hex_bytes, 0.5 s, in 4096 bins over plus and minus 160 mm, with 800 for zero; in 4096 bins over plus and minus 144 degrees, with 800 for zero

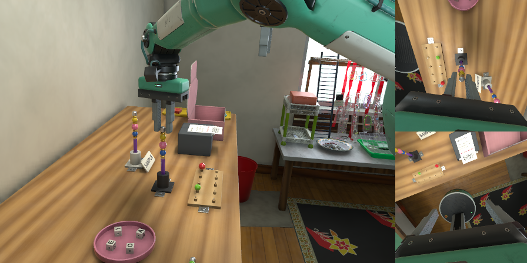R 191 62 892, 0 100 0, 28 0 96, 110. L -73 245 722, 1 100 0, -93 1 36, 20. Base. Camera 414, 2 33 94, 100 -5 0

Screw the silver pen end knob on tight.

8008008008008008000008018057F880280089EFF3800800800
